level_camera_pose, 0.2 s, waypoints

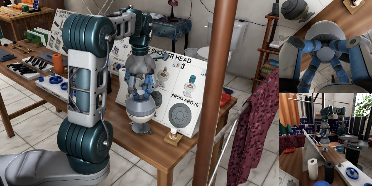R -4 491 845, 0 100 -1, -54 -1 -84, 32, tips 0 -25 157, 25 0 157, 0 26 157, -27 0 157. Base. Camera 1446, -1 51 86, 100 2 0
R499623461500600499446499416032t500500500i500500500m500500500r500500500 B500500500

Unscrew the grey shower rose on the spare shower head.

R499623461500600500450500414017t500531482i458500471m500457471r544500470
